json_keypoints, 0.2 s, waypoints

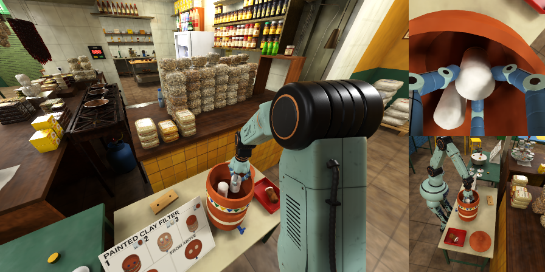R 399 -147 305, 0 0 -100, -99 -15 0, 44, tips 0 -32 146, 24 14 146, -25 15 146. Base. Camera 52 176 889, 76 -31 -58, -38 -92 0
{"arm": {"points": [399.2, -147.0, 425.5, 430.5, -142.1, 305.4, 367.4, -152.0, 305.5], "thumb": [0.0, -32.4, 145.7], "index": [24.5, 14.4, 145.8], "middle": [-24.5, 15.5, 145.8]}, "base": [0.0, 0.0, 0.000]}

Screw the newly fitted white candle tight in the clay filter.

{"arm": {"points": [399.9, -145.2, 425.5, 424.0, -148.5, 305.4, 375.4, -142.0, 305.5], "thumb": [0.0, -13.4, 138.7], "index": [0.5, 0.4, 132.9], "middle": [-0.5, -0.5, 132.8]}, "base": [0.1, 0.2, 0.000]}
